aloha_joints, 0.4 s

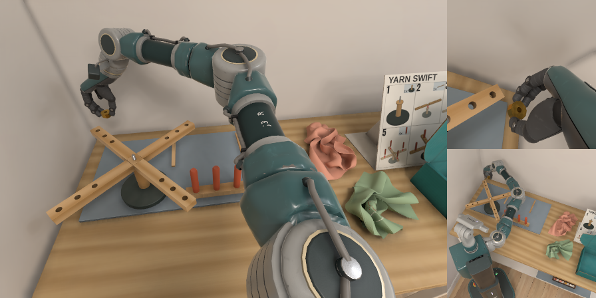R joints 102 52 -102 58 110 -55 -22, 696 -361 182, 1 0 -100, 92 40 1, 22, tips 15 28 124, 24 64 125, 6 65 125, -10 42 56, -22 41 51. Torso joints 608. Base. Head -58 43. Camera 98 -75 555, 38 -62 -69, -85 -53 0
[1.774, 0.915, -1.783, 1.019, 1.929, -0.967, -0.392, 0.23, 0.015, 0.028, 0.124, 0.024, 0.064, 0.125, 0.006, 0.065, 0.125, -0.010, 0.042, 0.056, -0.022, 0.041, 0.051, 0.608, 0.000, 0.000, 0.000, -1.013, 0.752]

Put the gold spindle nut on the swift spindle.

[1.814, 1.015, -1.683, 1.160, 2.016, -1.159, -0.630, 0.07, 0.015, 0.044, 0.119, 0.023, 0.056, 0.123, 0.006, 0.057, 0.122, -0.011, 0.043, 0.055, -0.021, 0.041, 0.050, 0.609, 0.000, 0.000, 0.000, -1.013, 0.752]
